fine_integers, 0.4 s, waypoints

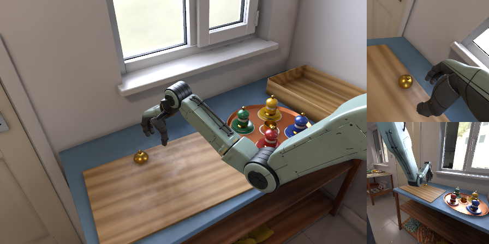R 721 183 872, -1 0 -100, 98 18 -1, 69, tips 20 12 149, 31 100 150, 8 100 150, -13 48 80. Base. Camera -27 502 1543, 69 -41 -60, -54 -84 -4
72061,18336,87177,-20056,-24135,76,6891,1957,1205,14870,3085,9971,14999,798,10040,15032,-1330,4848,7965,0,0,0

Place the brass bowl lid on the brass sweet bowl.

73911,24898,84986,-19373,-24750,-29,6944,1973,1219,14869,3084,9990,15000,796,10058,15035,-1329,4825,7942,2,0,3
